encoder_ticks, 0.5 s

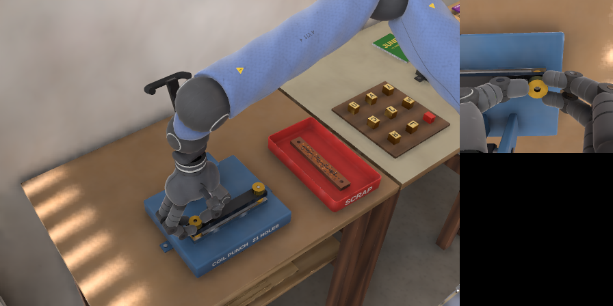R joints 118 -2 -97 99 -77 26 107, 594 254 884, -1 1 -100, 7 100 1, 16, tips 0 -20 158, 15 17 159, -15 19 160. Torso joints 444. Camera -11 579 1779, 58 -40 -71, -57 -82 -1
3385,2025,940,3177,1176,2345,3264,16,0,-20,158,15,17,159,-15,19,160,444

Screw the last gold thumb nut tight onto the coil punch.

3379,2022,945,3175,1167,2340,3763,20,0,-23,158,15,20,159,-15,21,160,445
